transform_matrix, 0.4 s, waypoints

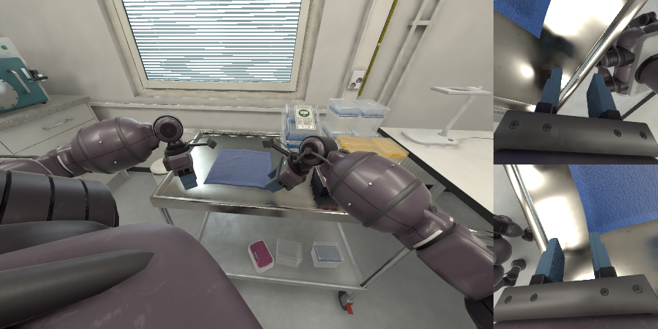R 543 311 916, -24 53 -82, 83 54 11, 36. L 345 480 915, 4 -24 -97, -34 -91 21, 36. Camera 237 67 1268, 51 62 -60, 77 -64 0
right matrix: -0.496 0.835 -0.239 0.543 0.655 0.540 0.528 0.311 0.570 0.106 -0.815 0.916; gripper: 0.036
left matrix: 0.939 -0.342 0.036 0.345 -0.324 -0.915 -0.240 0.480 0.115 0.214 -0.970 0.915; gripper: 0.036

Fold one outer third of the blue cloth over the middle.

right matrix: -0.484 0.843 -0.235 0.556 0.673 0.530 0.516 0.345 0.560 0.091 -0.824 0.911
left matrix: 0.733 -0.676 0.076 0.410 -0.679 -0.734 0.023 0.504 0.040 -0.069 -0.997 0.911
